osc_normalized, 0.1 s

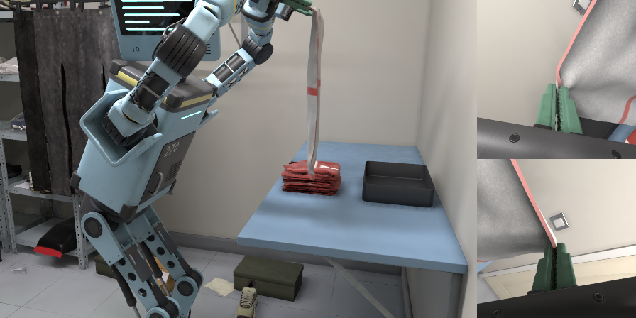R 551 -113 1468, 91 10 -39, 41 -22 89, 3. L 542 124 1466, 92 -10 -39, -40 -24 -89, 5. Base. Camera 742 -1347 1361, -29 93 -25, 96 29 0

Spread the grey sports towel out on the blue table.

[0.000, 0.000, 0.000, 0.000, 0.000, 0.000, 0.90, 0.003, 0.001, -0.004, 0.000, 0.000, 0.000, 1.00, 0.000, 0.000, 0.000]
